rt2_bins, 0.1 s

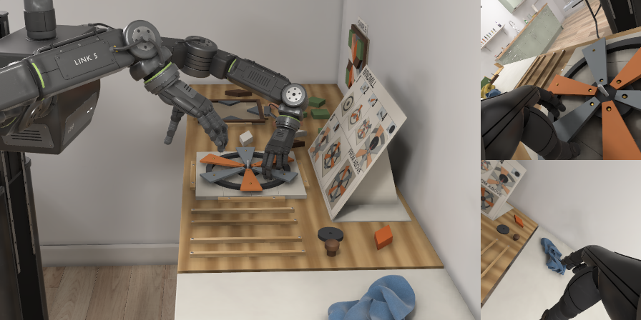R 451 -278 321, 0 0 -100, 100 0 0, 81, tips 13 -10 103, 18 89 104, 3 90 105, -11 90 102, -24 88 86. L 546 241 31, 0 -2 -100, 32 95 -2, 49, tips 13 -9 104, 20 -70 105, 6 -70 105, -9 -34 54, -18 -33 48. Base. Camera 693 -1381 787, -13 90 -41, 99 15 1

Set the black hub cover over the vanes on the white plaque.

0 128 128 128 128 128 128 0 128 128 128 128 128 128 128 128 128 128 128 128 128 128 128 128 128 130 128 128 128 99 128 128 128 128 128 128 128 128 128 128 128 128 128 128 129 128 128 128
